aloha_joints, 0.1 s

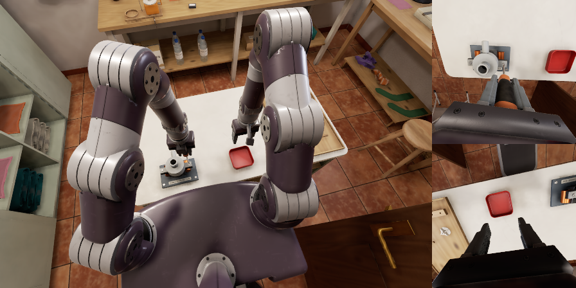R joints 5 41 7 127 1 5 -7, 364 -216 225, -1 0 -100, 0 100 0, 60. L joints -28 44 3 122 0 10 -159, 356 29 231, 0 0 -100, -13 -99 0, 30. Torso joints 914. Base. Head -13 63. Camera 5 -16 950, 44 -11 -89, -23 -97 0
[-0.496, 0.770, 0.050, 2.137, 0.001, 0.183, -2.780, 0.32, 0.090, 0.721, 0.123, 2.209, 0.025, 0.093, -0.118, 0.64, 0.914, 0.000, 0.000, 0.000, -0.235, 1.098]

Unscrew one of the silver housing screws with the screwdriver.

[-0.494, 0.788, 0.057, 2.127, 0.003, 0.169, -2.783, 0.00, 0.090, 0.722, 0.123, 2.209, 0.025, 0.094, -0.118, 0.64, 0.914, 0.000, 0.000, 0.000, -0.235, 1.097]
